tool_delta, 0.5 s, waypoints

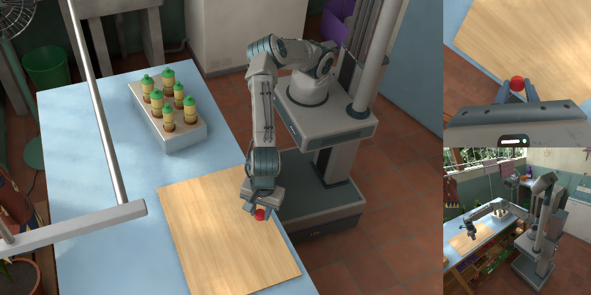R 111 1016 676, 1 100 0, -92 1 40, 31. Base. Camera 1896, 0 74 67, 100 0 0

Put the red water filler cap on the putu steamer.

R419618438500500486490 B500500500
